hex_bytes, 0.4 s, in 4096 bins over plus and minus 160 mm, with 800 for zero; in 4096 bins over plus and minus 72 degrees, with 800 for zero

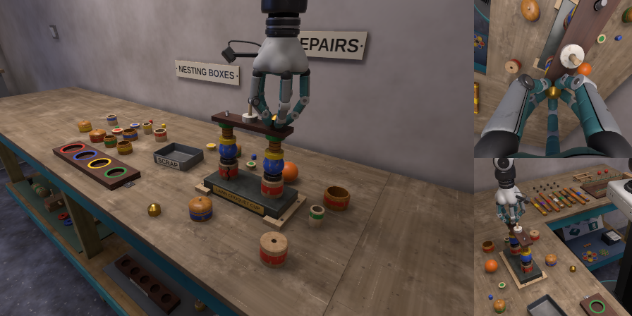R 79 167 506, 0 100 0, 92 0 40, 22, tips 0 -19 146, 18 -6 146, 11 16 146, -11 15 146, -17 -6 147. Base. Camera 387, 0 45 89, 100 1 0

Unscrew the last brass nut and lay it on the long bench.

7FC8007FE7FD7F92EFF54800800800800800800800800800800800800800800800800800800
